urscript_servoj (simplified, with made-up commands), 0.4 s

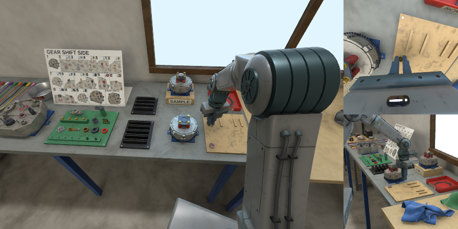R joints -29 26 -11 106 6 49 -18, 514 173 57, 0 0 -100, 56 -83 0, 9. Torso joints 424. Base. Head 21 46. Camera -1 179 617, 65 24 -72, 35 -94 0
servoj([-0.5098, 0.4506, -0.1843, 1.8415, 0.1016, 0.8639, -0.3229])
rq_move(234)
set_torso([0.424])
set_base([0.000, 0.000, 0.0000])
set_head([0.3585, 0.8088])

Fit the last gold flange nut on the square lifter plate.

servoj([-0.3823, 0.3732, 0.0035, 1.7744, -0.0095, 1.0015, -1.0382])
rq_move(255)
set_head([0.3562, 0.8089])
